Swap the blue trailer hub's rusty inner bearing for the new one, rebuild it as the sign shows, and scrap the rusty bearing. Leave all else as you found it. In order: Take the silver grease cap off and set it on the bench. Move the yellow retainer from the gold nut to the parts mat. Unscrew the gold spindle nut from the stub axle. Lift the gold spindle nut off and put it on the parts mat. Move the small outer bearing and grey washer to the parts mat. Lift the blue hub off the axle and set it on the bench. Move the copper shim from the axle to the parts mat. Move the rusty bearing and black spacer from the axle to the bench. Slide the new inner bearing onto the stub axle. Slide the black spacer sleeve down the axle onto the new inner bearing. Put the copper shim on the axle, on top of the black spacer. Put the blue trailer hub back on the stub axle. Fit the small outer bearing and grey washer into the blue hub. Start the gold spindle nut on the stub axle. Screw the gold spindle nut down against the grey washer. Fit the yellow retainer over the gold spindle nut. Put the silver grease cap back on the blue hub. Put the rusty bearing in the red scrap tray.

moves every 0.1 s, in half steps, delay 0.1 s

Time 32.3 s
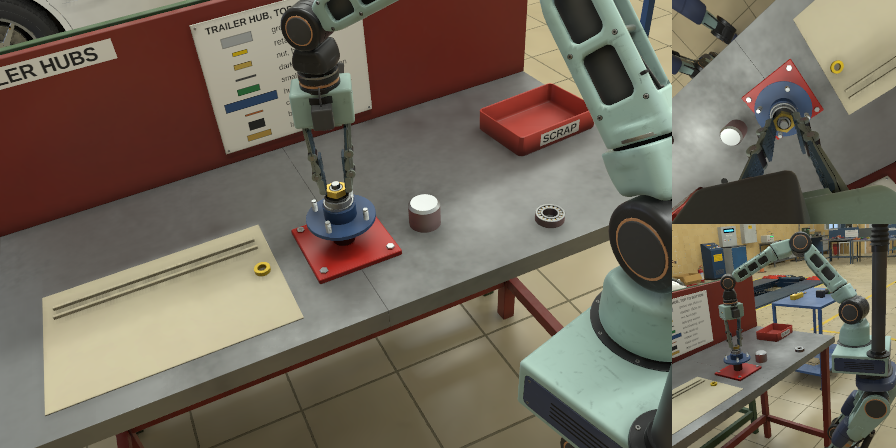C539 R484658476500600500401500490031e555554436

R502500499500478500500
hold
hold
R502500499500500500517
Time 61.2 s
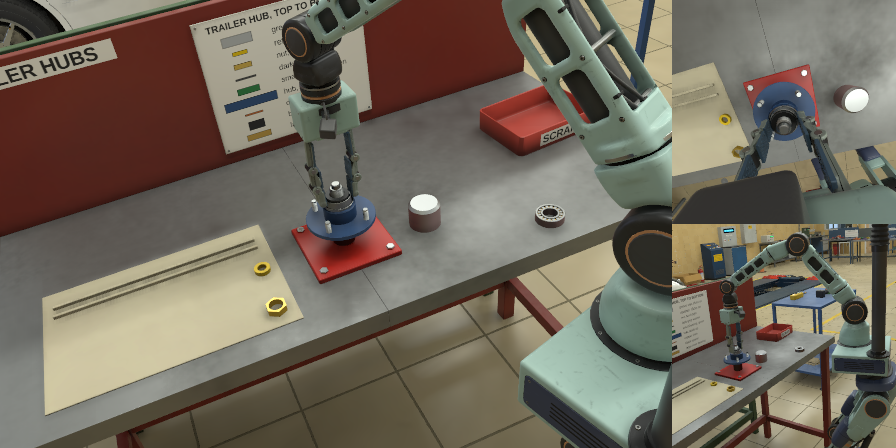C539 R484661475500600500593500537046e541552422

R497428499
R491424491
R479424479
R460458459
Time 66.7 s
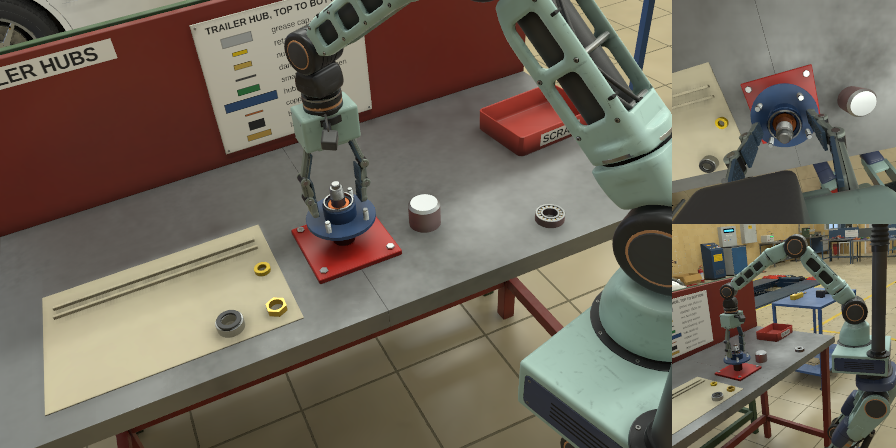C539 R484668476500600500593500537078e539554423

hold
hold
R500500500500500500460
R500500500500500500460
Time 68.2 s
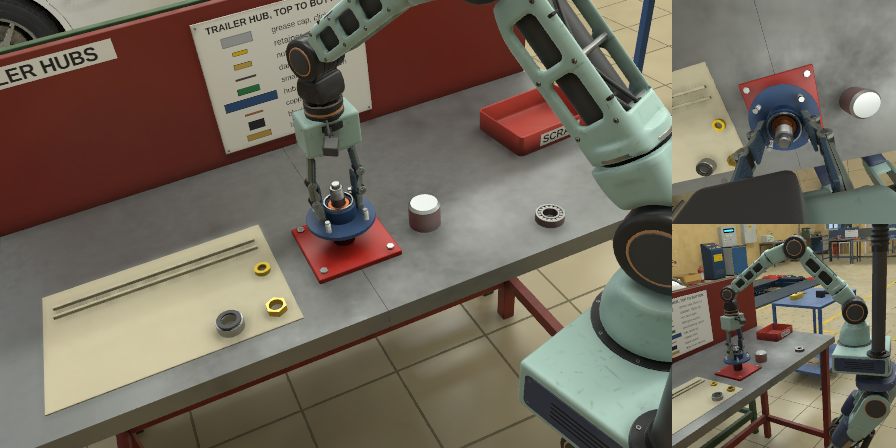C539 R484670476500600500593500537058e539554424

R499466498
R498428501
R500400500
R500390500
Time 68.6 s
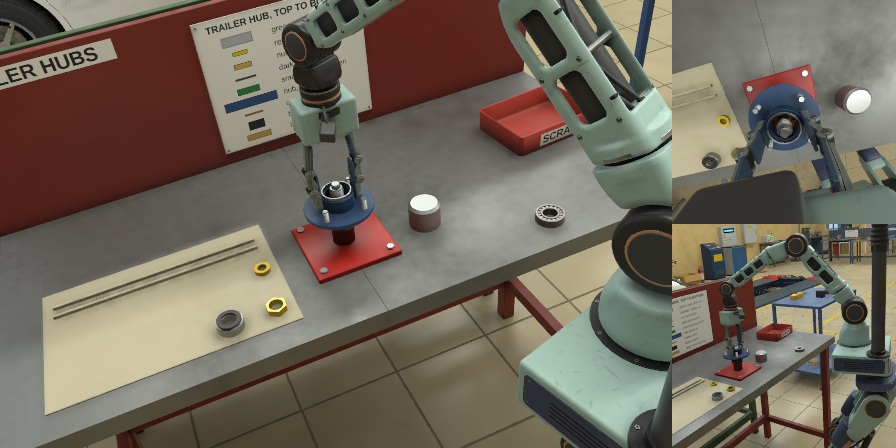C539 R484661476500600500593500537058e540553422

R506392504
R519412526
R539440552
R555478573
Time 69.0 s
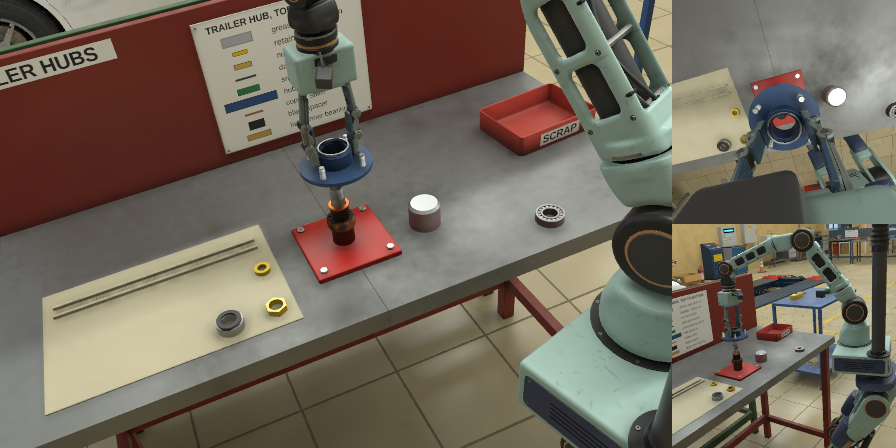C539 R487642479500600500593500537058e545548419

R562504583
R562526583
R558540579
R554554570502500499500
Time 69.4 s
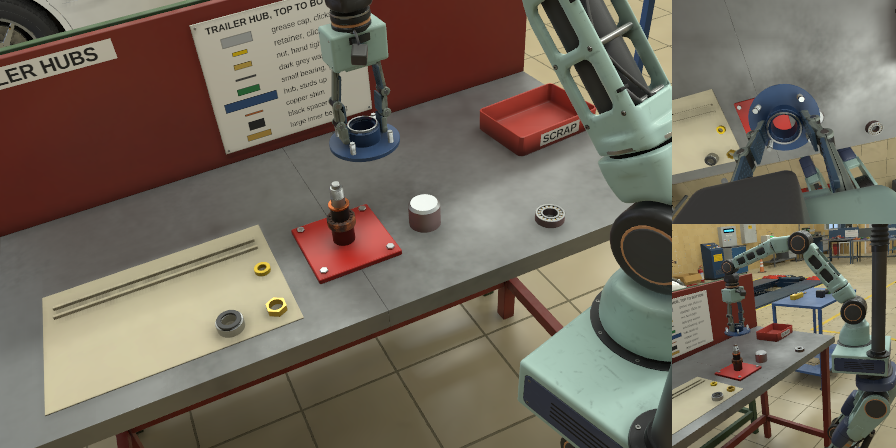C539 R500645497500600499593500537058e548551426

R548564563
R541578553
R533586544
R523590529
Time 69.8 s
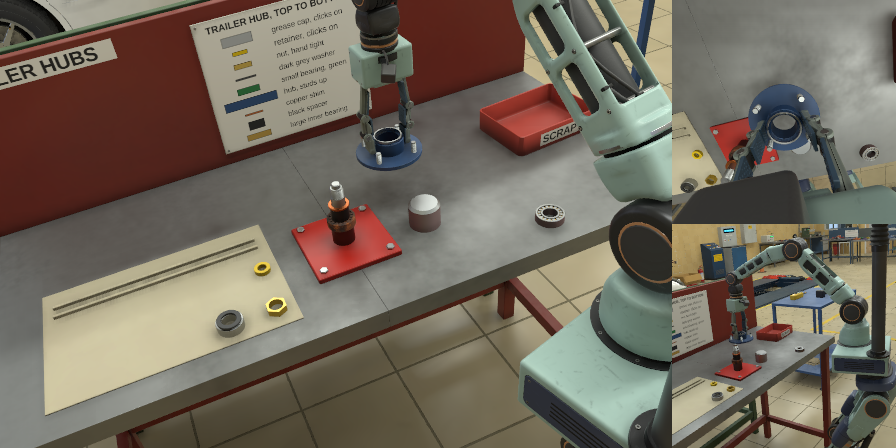C539 R510662510500600500593500537058e549558437

R514586515
R507568505
R501546502
R499522498
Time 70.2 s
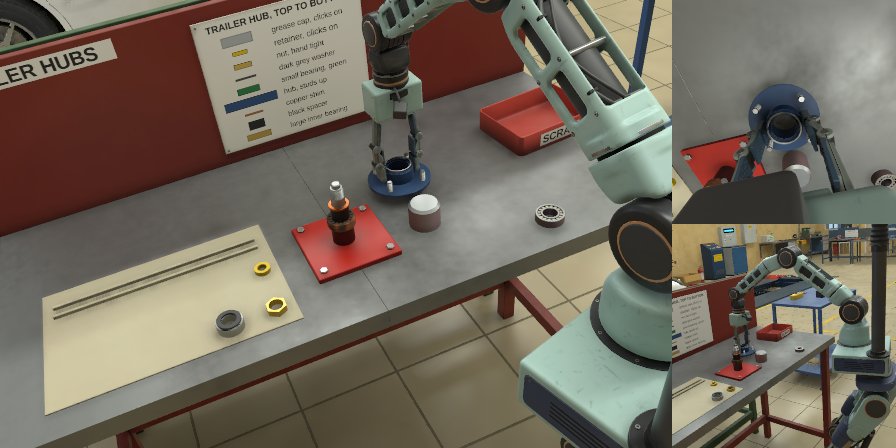C539 R512680514500600500593500537058e547566445

R498506496
hold
hold
R499504498500500500520
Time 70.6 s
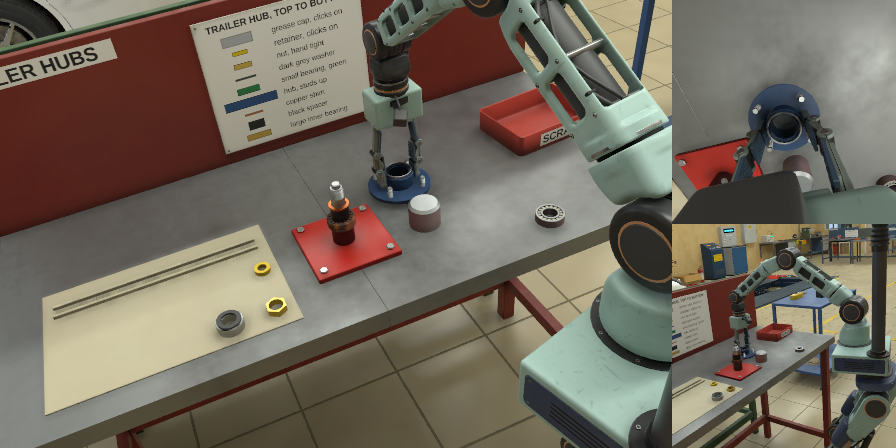C539 R512683514500600500593500537058e546568446

hold
hold
hold
hold
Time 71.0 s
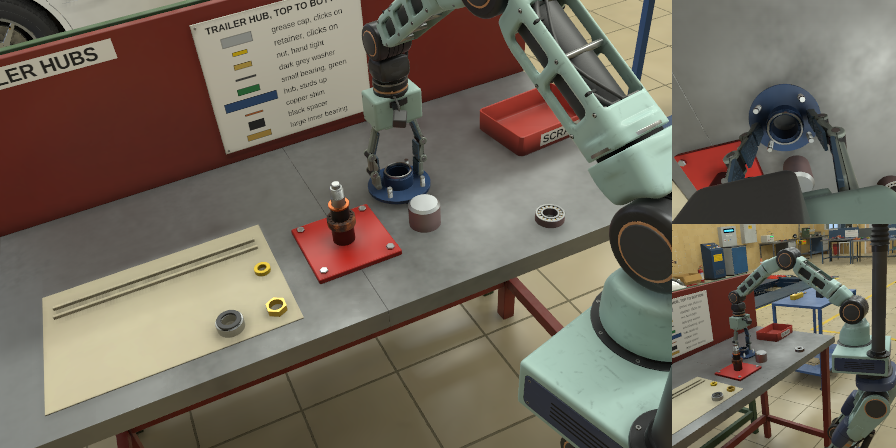C539 R512683513500600500593500537078e546568446

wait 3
R502486499
R500466500500500500478
R498436496
R494416492
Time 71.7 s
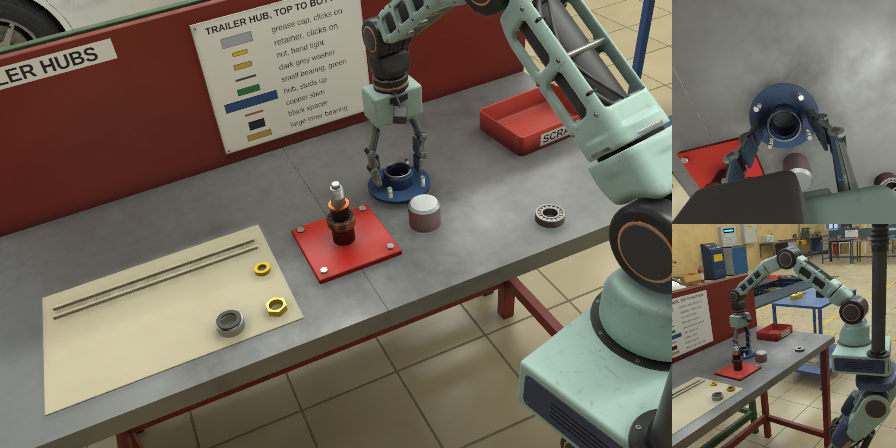C539 R512680513500600500593500537076e546566445

R484406477
R472410460
R460420444
R451432435
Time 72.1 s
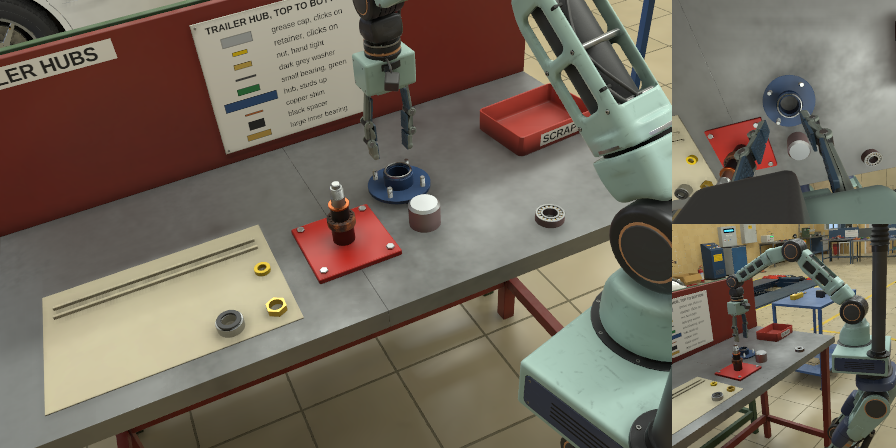C539 R509661508500600501593500537056e548558437

R445444424
R441456420
R438472417
R438486417498500501500
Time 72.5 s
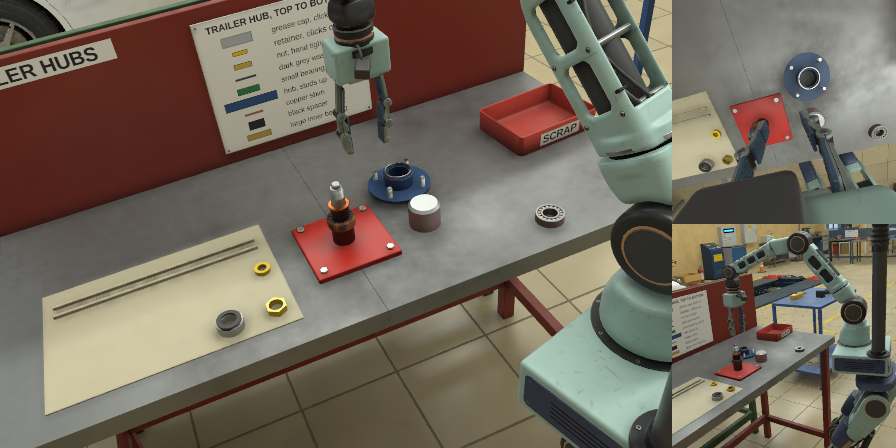C539 R497648493500600501593499537056e547551426

R446510426
R458534440
R475562467
R489578487
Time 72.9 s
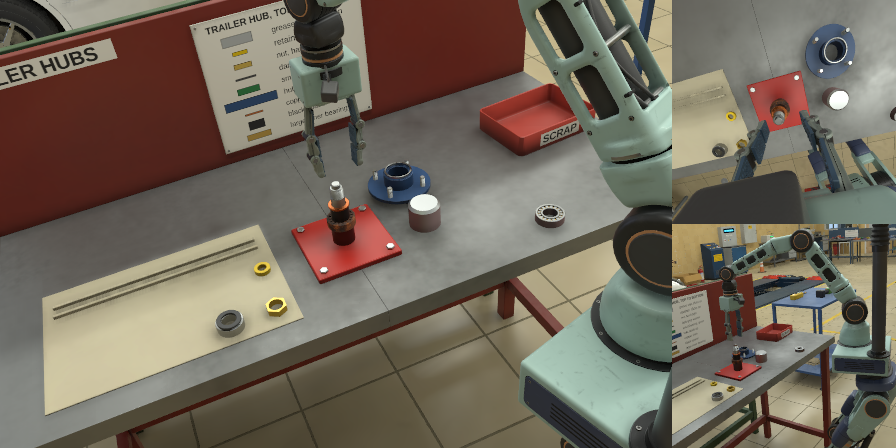C539 R486650477500600501593500537056e544549419

R498570501
R500552500
R500528500
R500512500
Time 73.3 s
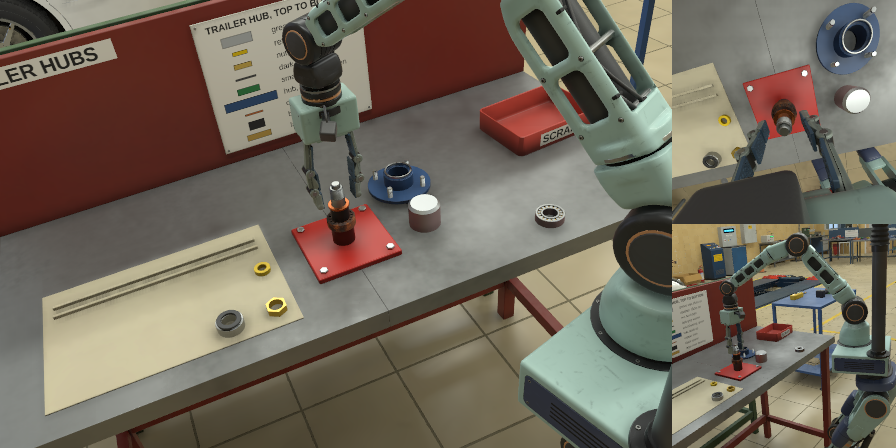C539 R484664475500600500593500537056e540552422

hold
R500500500
R500500500500500500460
R500500500500500500460
R500500500500500500460
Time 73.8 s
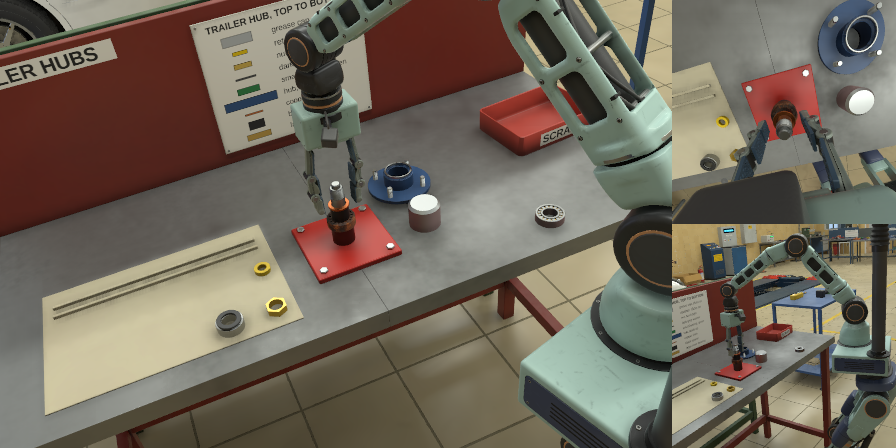C539 R484666475500600500593500537056e540553422

R500500500500500500460
R500500500500500500462
hold
hold
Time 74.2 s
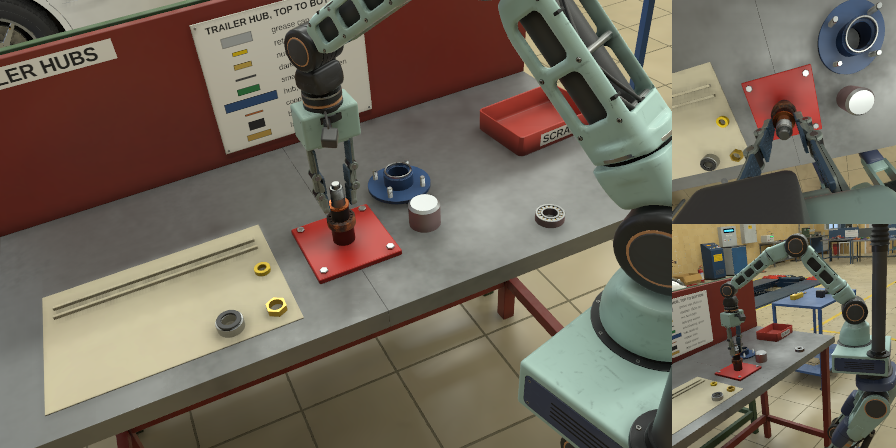C539 R484666475500600500593500537037e540553422

hold
hold
hold
R500484500
R500464500
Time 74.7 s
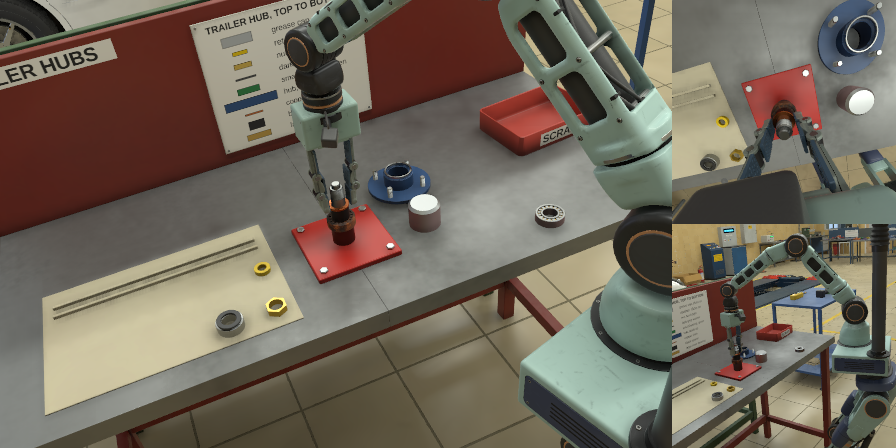C539 R484666475500600500593500537037e540553422

R500436500
R496420497
R480426485
R458452469
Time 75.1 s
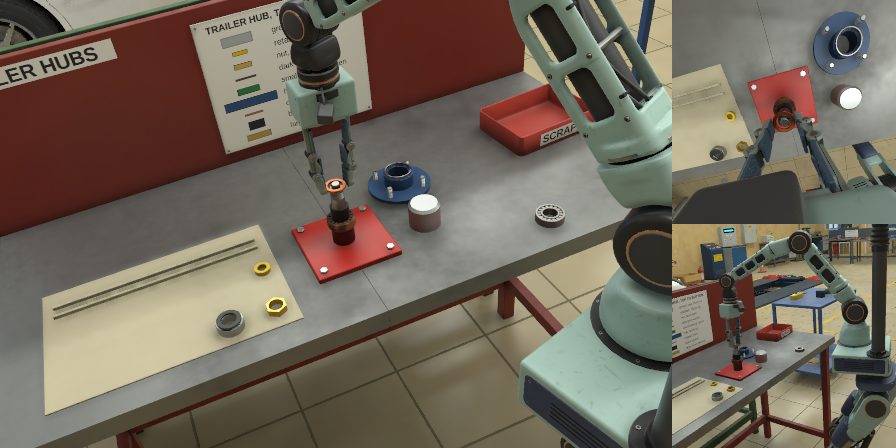C539 R484653475500600500593500537037e543549419

R433484453
R416510441
R410530437
R413544440
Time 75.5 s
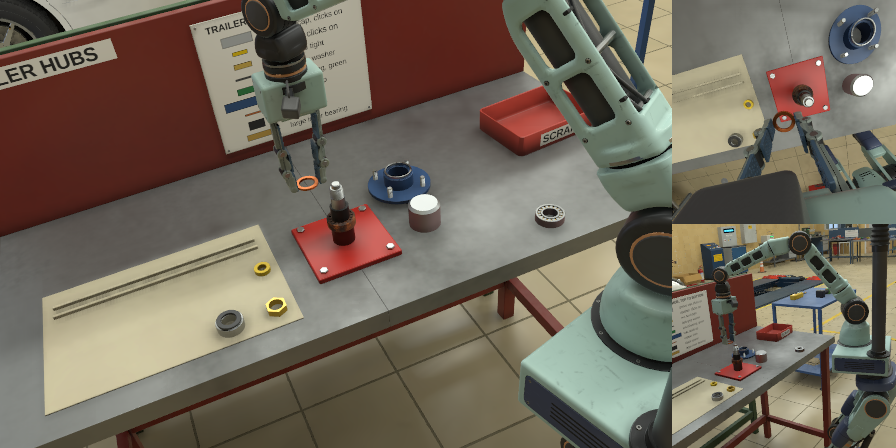C539 R471648466500600500593500537037e538551416

R420554445
R426564449
R436578455
R446588462
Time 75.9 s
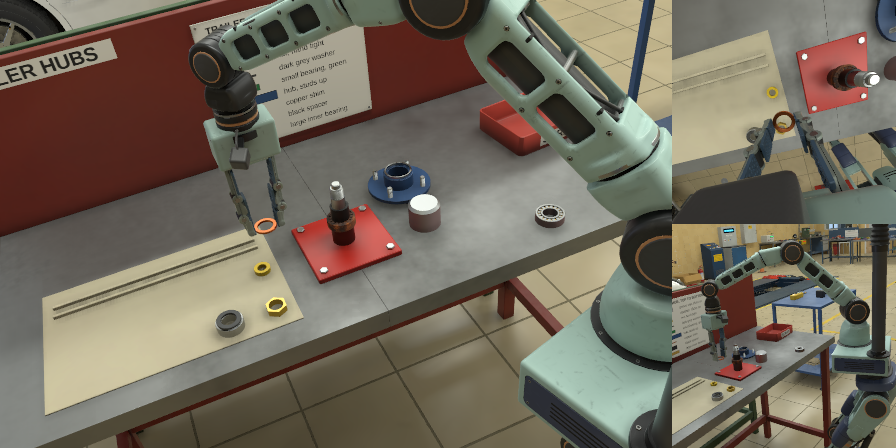C539 R453660454501600500593499537037e525560415

R464596475
R480596487
R494578496
R499556498
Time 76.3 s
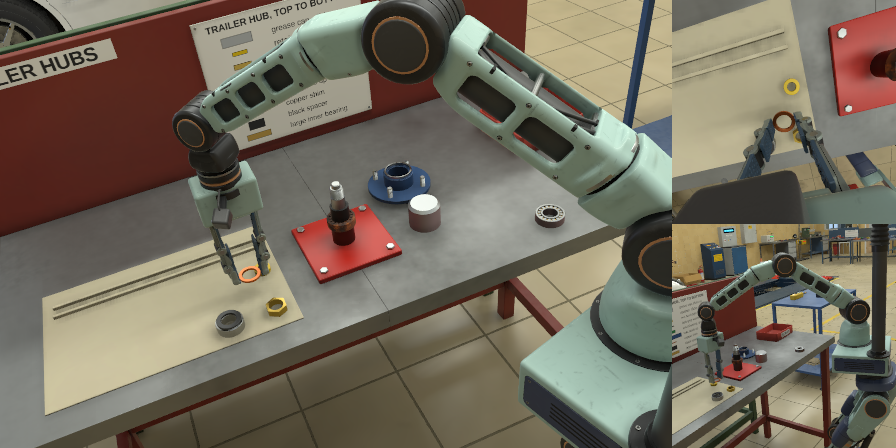C539 R444680448501600500593499537037e515570415

R500530500
R501514502
R501504502
hold
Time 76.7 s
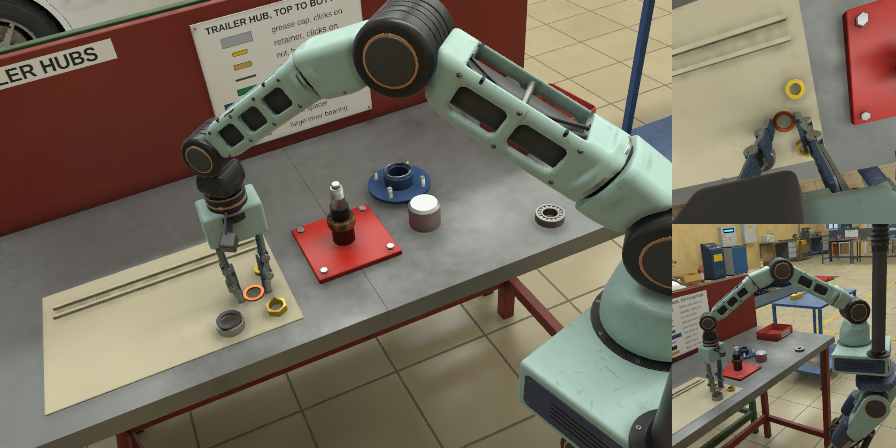C539 R444688448500600500593500537037e513574416

hold
R500502500500500500519
hold
hold
hold
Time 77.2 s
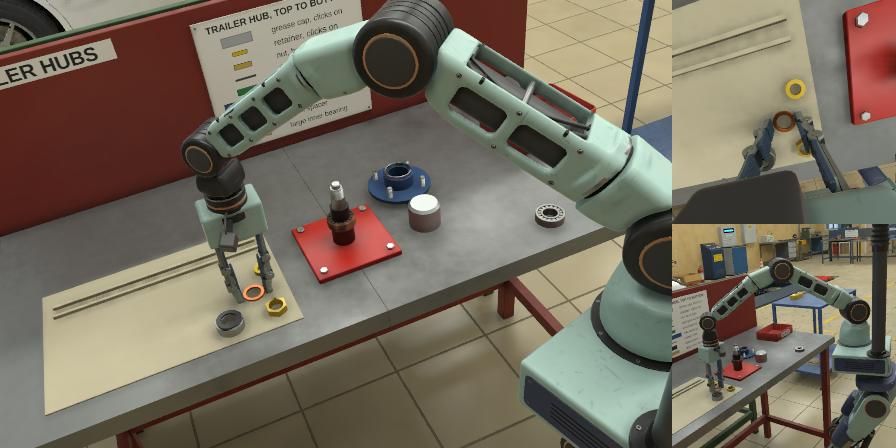C539 R444688448500600500593500537044e513574416

hold
hold
R500484500
R503464501500500500514
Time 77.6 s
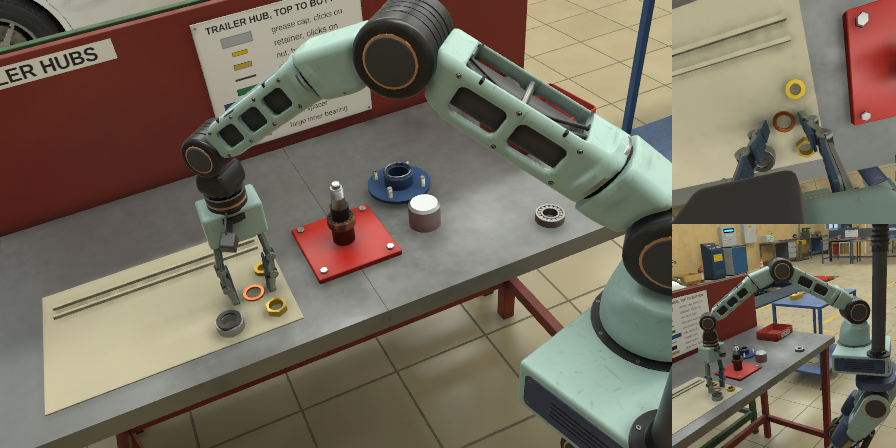C539 R444688448500600500593500537056e513574416

R508436507
R520414513
R533406522
R547408533
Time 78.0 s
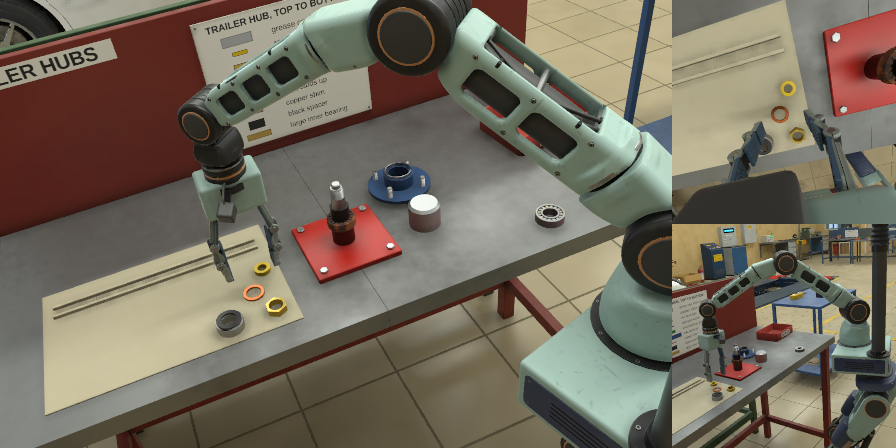C539 R447673450500600501593500537070e518567415

R559418543
R567424546
R573432549
R577442554
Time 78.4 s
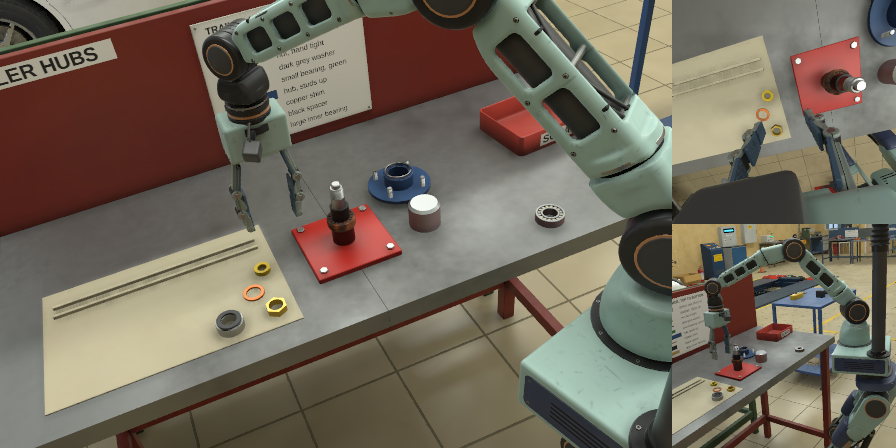C539 R460655459500600500593500537070e529556415

R582454558
R582466558
R573488554
R559516543
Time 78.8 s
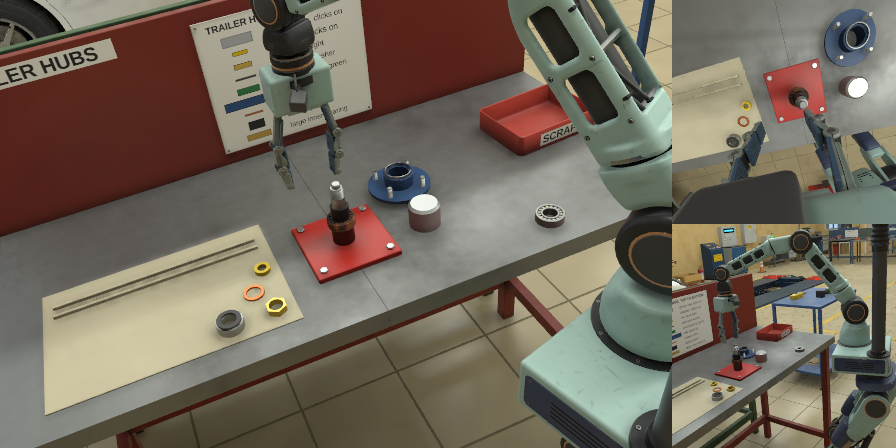C539 R478646471499600500593500537070e541549417

R534554524
R512582510
R501600502e480526527
R500600500
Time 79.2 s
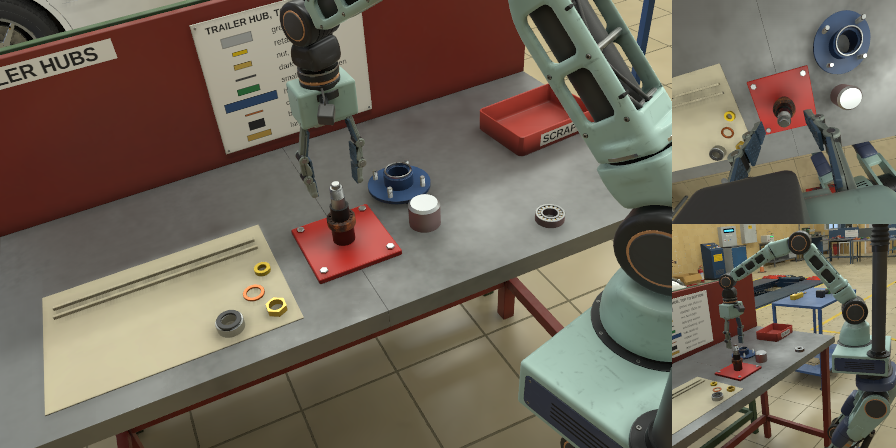C539 R484659476500600500593500537070e542550420

R500582500
R499558498
R498530501
R500512500
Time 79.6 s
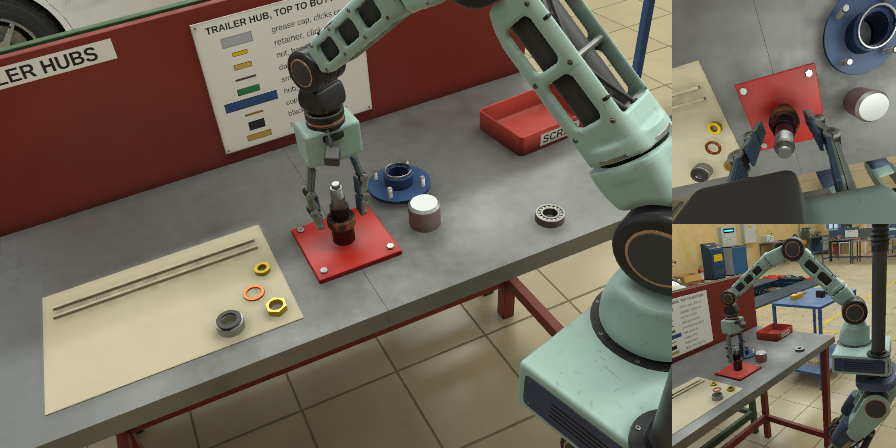C539 R484675475500600500593500537070e538556425

R500502500
hold
R500498500500500500460
R500500500500500500460
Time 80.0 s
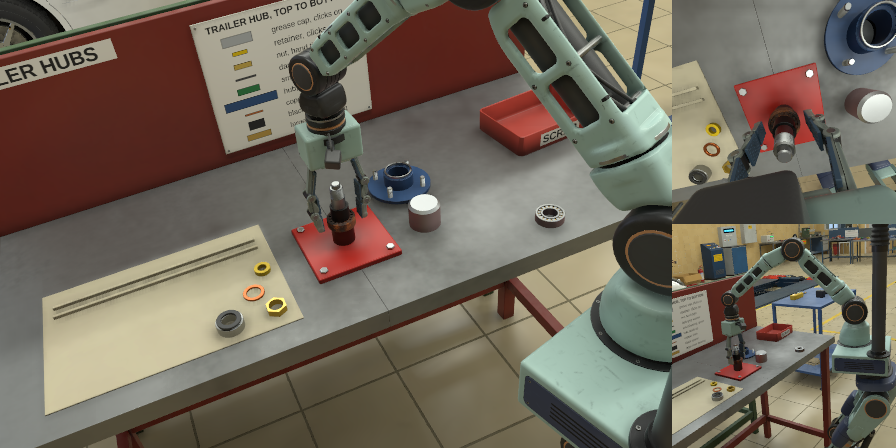C539 R484676476500600500593500537070e537556426

R500500500500500500460
R500500500500500500460
R500500500500500500460
R500500500500500500490
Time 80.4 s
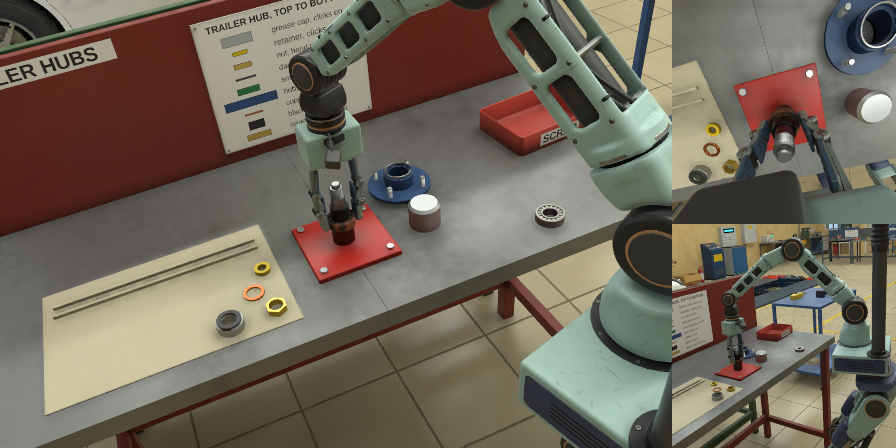C539 R484676476500600500593500537051e537556426

R500500500500500500490
R500500500500500500490
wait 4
R500490500
R500474500
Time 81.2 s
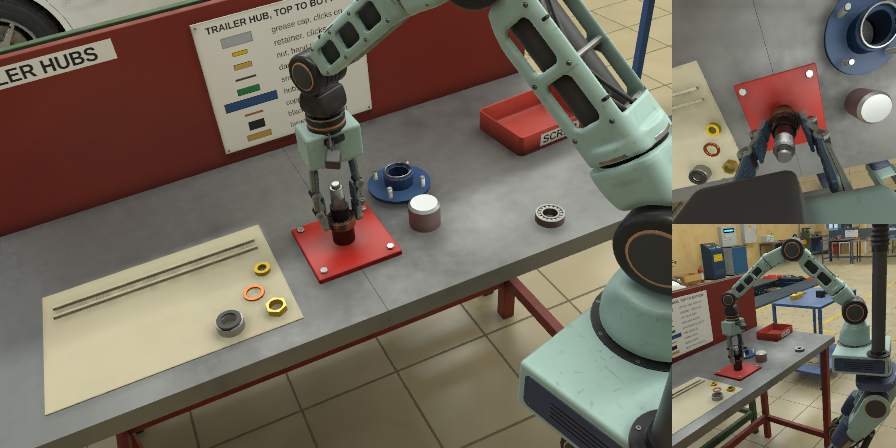C539 R484676476500600500593500537051e537556426

R500446500
R500414500
R500394500
R501396497
